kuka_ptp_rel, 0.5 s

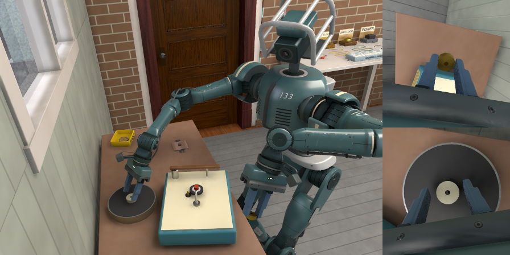R joints 82 21 -91 60 -112 57 37, 690 -132 65, 50 9 -86, 14 -99 -2, 54. L joints 132 63 -123 115 -95 74 123, 487 312 230, 44 9 -89, 86 -31 40, 27. Torso joints 351. Base. Camera 885 733 818, -42 -76 -50, -86 51 -6

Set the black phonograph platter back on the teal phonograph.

R: PTP_REL {A1 -1.03, A2 -0.28, A3 -0.29, A4 -0.65, A5 -0.51, A6 -1.12, A7 0.05}
L: GRIP(0.0)
